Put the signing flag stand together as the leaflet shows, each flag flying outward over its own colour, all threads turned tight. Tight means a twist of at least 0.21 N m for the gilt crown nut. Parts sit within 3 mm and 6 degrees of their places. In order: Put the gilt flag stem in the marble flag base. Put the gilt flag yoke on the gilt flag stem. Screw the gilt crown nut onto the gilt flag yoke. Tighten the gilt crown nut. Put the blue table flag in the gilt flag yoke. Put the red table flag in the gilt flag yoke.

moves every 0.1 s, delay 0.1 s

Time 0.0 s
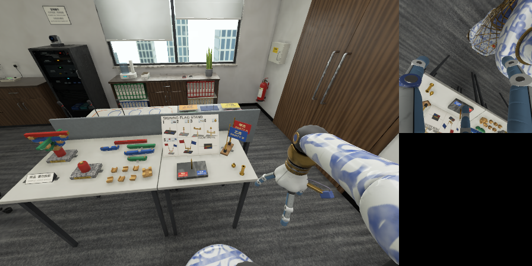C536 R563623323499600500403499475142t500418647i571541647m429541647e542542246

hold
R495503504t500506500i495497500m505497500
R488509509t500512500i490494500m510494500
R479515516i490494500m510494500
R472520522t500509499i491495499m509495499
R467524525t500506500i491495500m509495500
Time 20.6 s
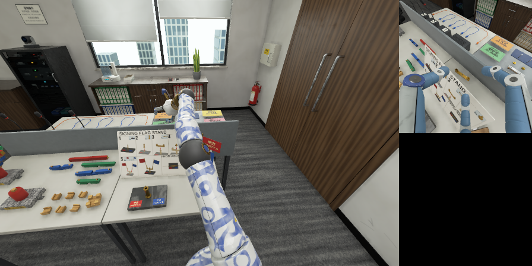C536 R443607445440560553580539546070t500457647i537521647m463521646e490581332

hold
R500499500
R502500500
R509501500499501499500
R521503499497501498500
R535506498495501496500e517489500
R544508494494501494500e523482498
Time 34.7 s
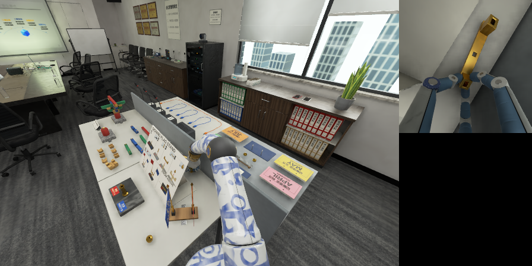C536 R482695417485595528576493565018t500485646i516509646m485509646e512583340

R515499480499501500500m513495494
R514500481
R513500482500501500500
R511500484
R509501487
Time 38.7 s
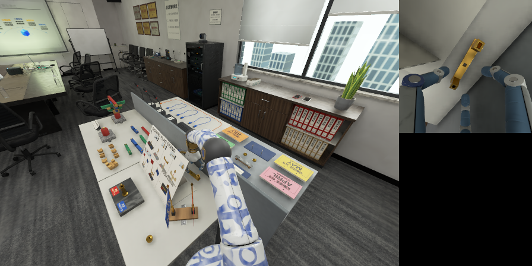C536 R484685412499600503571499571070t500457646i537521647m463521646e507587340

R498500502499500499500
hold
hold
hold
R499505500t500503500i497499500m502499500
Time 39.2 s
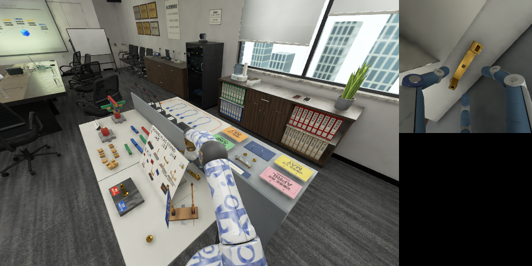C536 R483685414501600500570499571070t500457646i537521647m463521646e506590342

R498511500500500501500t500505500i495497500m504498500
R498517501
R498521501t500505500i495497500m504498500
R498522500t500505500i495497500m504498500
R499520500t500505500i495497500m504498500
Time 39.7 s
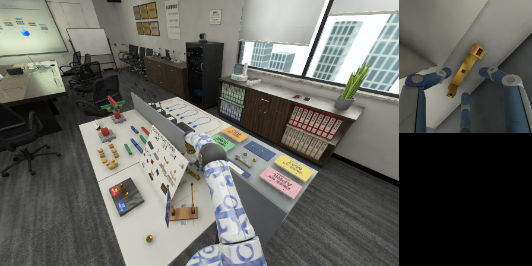C536 R482692414500600500570500571060t500462646i532519647m466519646e505595343

R500515500t500505500i495497500m504498500
R500510501t500505500i495497500m504498500
R500506500t500505500i495497500m504498500
Rt500505500i495497500m504498500
Rt500505500i495497500m504498500
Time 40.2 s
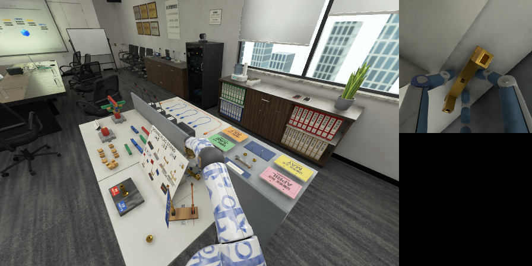C536 R482699414500600500571500571045t500470646i525514647m472517646e504599344

Rt500505500i495497500m504498500
Rt500505500i495497499m504498500
Rt500505500i495497499m504498500
Rt500499500i499499499m504497500
Rt500499500
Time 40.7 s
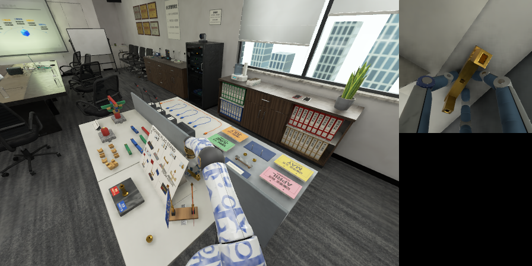C536 R482699414500600500571500571033t500476647i519512647m477514646e504599344

Rm504497500
Rm504497500
Ri501500500m504497500
Rm504497500
Rm505497500
Rm505497500
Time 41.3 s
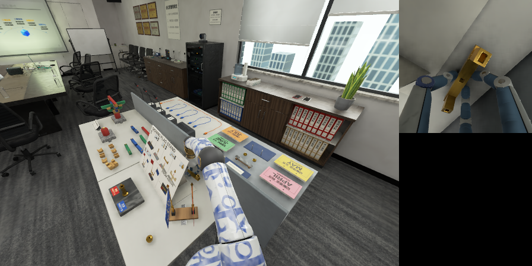C536 R482699414500600500571500571030t500475647i520511646m482511647e504599344

Rm506496499
Rm506496499
Rm506495499
Rt500503499i498499500m503497498
Rt500508497i493496497m507494495
R500499500t500512495i488493494m511492492
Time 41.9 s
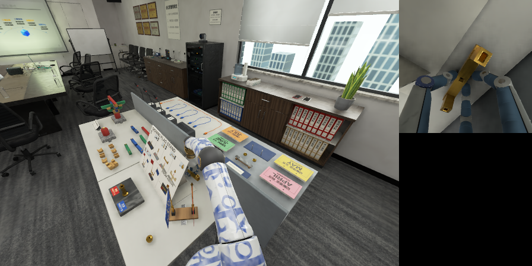C536 R482699414500600500571500571027t500474647i520511646m488509648e504599344

R500493500t500513495i488493494m512490492
R500486500t500513495i493495496
R500481499i498496499m507489495
R501477499m505489496
R501471499i500496500m504488496e506484496
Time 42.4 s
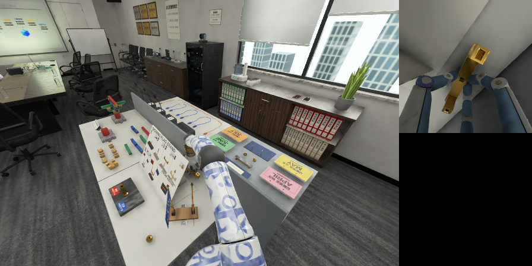C536 R482694414500600500570500571017t500475646i511508643m493509645e505596343

R502465497
R503460495i499495499m503487495
R503457494
R505455493
R506455493i501495499m503487495
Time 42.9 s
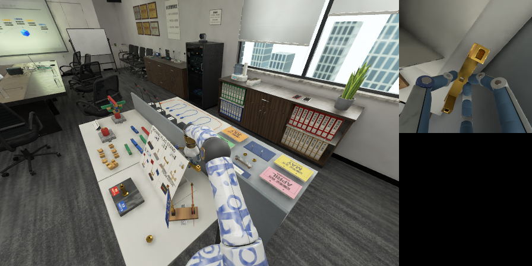C536 R483675412500600501570500571017t500475647i511508644m493508645e508584339

R506456492
R506456491m502486495
R507456490
R508457490
R509457490499501500500
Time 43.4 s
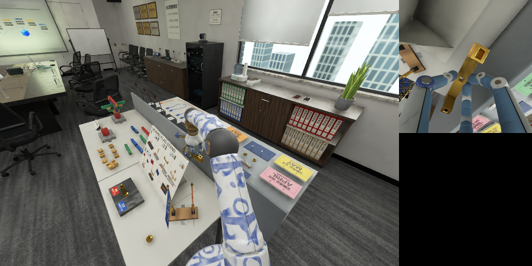C536 R486650408500600501570500571017t500474647i512507643m492507645e510570331

R510457489t500514494i502495500m502487496
R511458488
R511458489
R510461490
R509466491
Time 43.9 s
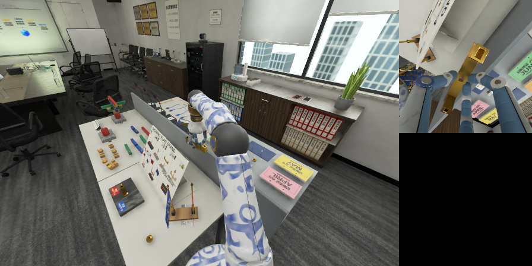C536 R492627402499600500571500571018t500474647i512507644m492507645e513561323

R507474492i503494499m502488496
R505481495
R503491497
R501497499
hold
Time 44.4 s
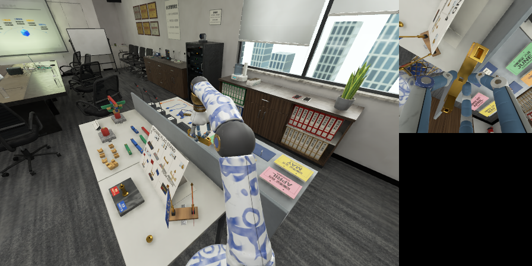C536 R495615399499600500570500571018t500474647i513506644m493507645e515558319

hold
hold
B499502500
B496507500
B493512500
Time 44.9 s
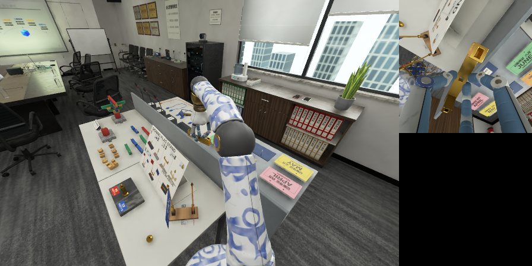C536 R495615399499600500570500571018t500474647i513506644m493507645e515558319

B490516500
B488520499
B486524499
B484528500
B482531500
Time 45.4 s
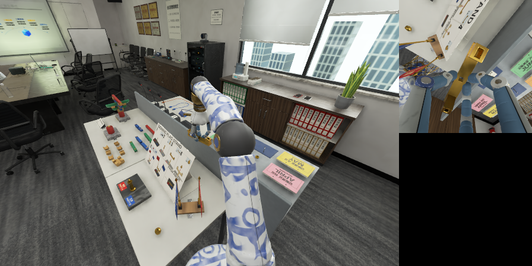C536 R495615399500600500570500571018t500474647i513506644m493507645e516558321

B480534499
B478537499
B477539499
Rt500515494i502496500 B477540499
B476541499
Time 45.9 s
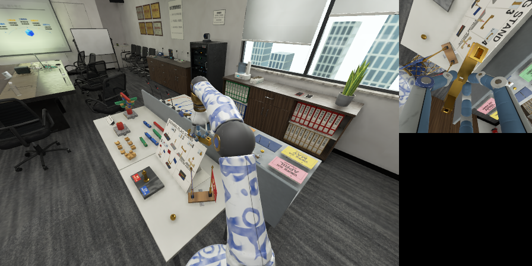C536 R495614399500600500570500571018t500474647i513506644m493507645e517558321

B476541500
B476541500
B476540499
B477539499
B478537499
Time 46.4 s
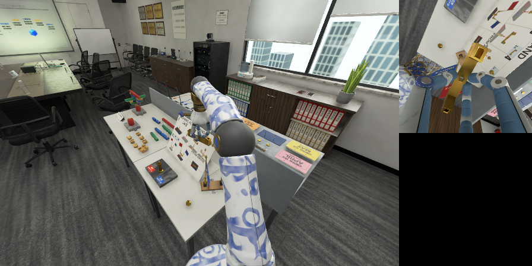C536 R495614399500600500570500571018t500474647i513507644m493507645e517558321

B479536499
B481533499
B483530500
B484526500
B487522500
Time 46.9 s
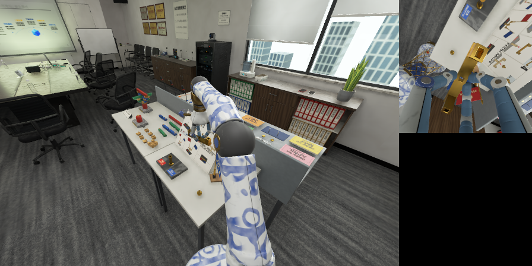C536 R495614399500600500570500571018t500474647i513507644m493507645e516558321

B490517499
B492513499
B494509500
hold
B502504500
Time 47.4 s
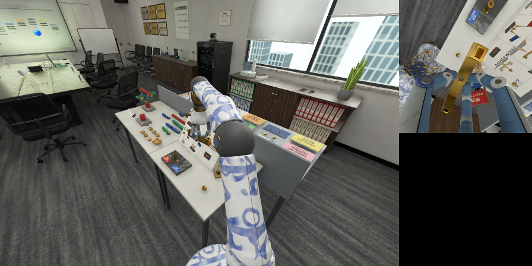C536 R495614399500600500570500571018t500474647i513507644m493507645e515558320

B506511500
B511521500
B517530500
B522539500
B525545500
